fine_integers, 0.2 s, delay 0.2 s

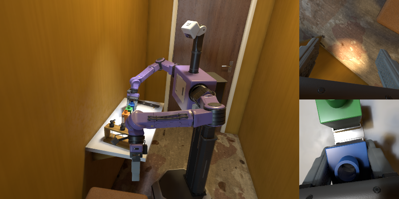R 430 -268 92, 15 35 -92, 92 -38 1, 54. L 501 610 256, 6 46 -89, -7 -88 -46, 94. Base. Camera 581 1222 879, -18 -89 -43, -98 17 5
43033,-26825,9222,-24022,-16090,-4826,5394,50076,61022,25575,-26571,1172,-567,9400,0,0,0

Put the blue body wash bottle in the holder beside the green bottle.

42986,-26791,9123,-24002,-16062,-4766,6894,50088,61003,25584,-26569,1173,-563,9400,-7,0,2
